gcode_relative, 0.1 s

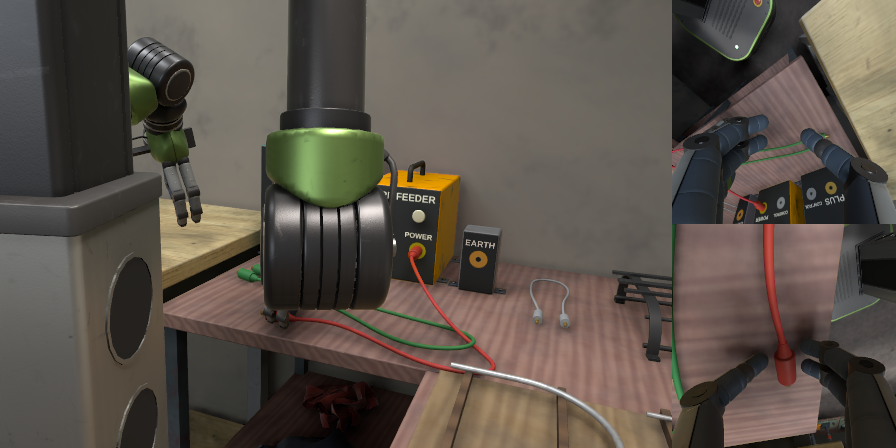R 394 -154 869, -1 22 -98, -95 32 8, 32, tips 0 -25 145, 12 24 147, -12 25 146. L 424 21 1024, 11 -18 -98, 86 51 0, 33, tips 0 26 145, 12 -24 147, -12 -24 147. Base. Camera -425 -260 1219, 97 4 -23, 5 -100 4

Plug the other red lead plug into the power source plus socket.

T1 G91 G1 X0.0 Y0.0 Z0.0 A0.0 B0.0 C0.0 S26.9
T1 M100 (thumb) 0.0 2.6 -0.4
T1 M100 (index) 0.0 -2.6 0.0
T1 M100 (middle) 0.0 -2.0 0.0
T2 G91 G1 X0.0 Y0.0 Z0.0 A0.0 B0.0 C0.0 S32.8
